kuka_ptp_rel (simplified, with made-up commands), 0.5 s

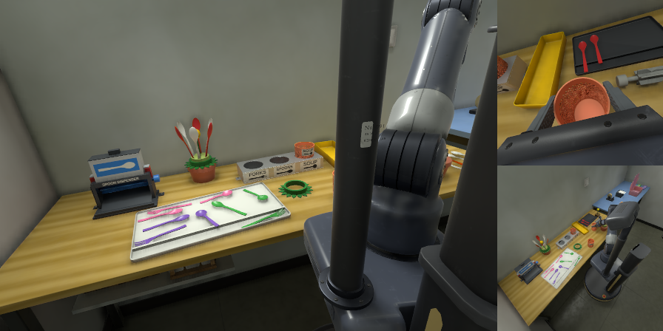R joints 43 52 91 -95 -44 50, 560 -253 87, 76 23 -61, 30 -95 1, 81. Torso joints 468. Base. Camera -375 298 468, 92 0 -39, -4 -99 -9

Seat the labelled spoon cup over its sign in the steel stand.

PTP_REL {A1 -7.55, A2 -10.57, A3 6.69, A4 1.02, A5 7.50, A6 8.11}
GRIP(77.7)
